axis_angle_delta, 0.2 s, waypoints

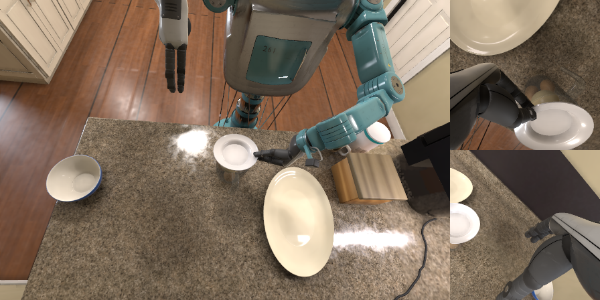R 395 -318 372, 0 0 -100, 100 0 0, 96, tips 15 -12 123, 21 106 124, 4 106 125. L 510 -88 167, -16 -89 -42, -7 -42 91, 0, tips 14 -39 124, 17 -50 125, 6 -44 64. Camera 763 -258 708, -44 11 -89, 0 99 13

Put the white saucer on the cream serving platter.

right position: 0.0 0.0 0.0
left position: 0.0 0.1 4.2; rotation: 0.06 -0.84 -0.54 0.8; thumb: 0.9 -3.9 -2.2; index: 0.8 3.6 -2.2; middle: 0.0 -0.1 -0.1
